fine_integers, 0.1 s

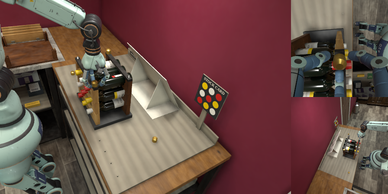R 353 -136 298, 0 0 -100, -83 56 1, 39, tips 0 -28 147, 24 14 146, -23 13 147. Base. Camera 121 -854 868, 44 62 -65, 86 -50 11
35297,-13597,29839,14688,-27753,-81,3876,0,-2784,14672,2372,1357,14646,-2339,1343,14667,0,0,0

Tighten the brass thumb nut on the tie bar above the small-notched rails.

35295,-13595,29737,14678,-27758,-80,3903,0,-2795,14671,2407,1368,14657,-2278,1314,14658,0,-17,0
